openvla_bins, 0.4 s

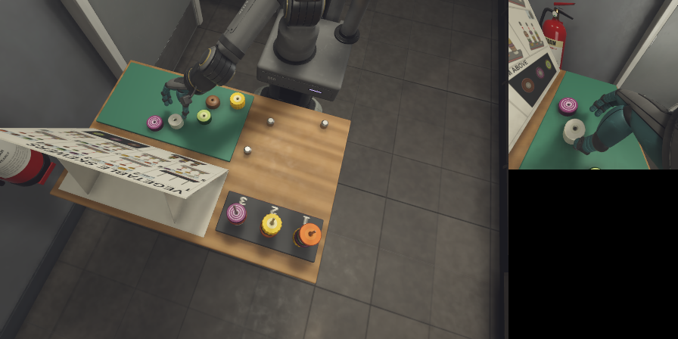R -216 -169 719, -27 59 76, -76 -62 22, 52, tips 12 7 105, 18 71 105, 3 72 105. Base. Camera 690, 1 -34 -94

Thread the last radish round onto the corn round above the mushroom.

125 135 133 128 128 128 166 128 128 128 128 128 128 128 128 128 128 128 128
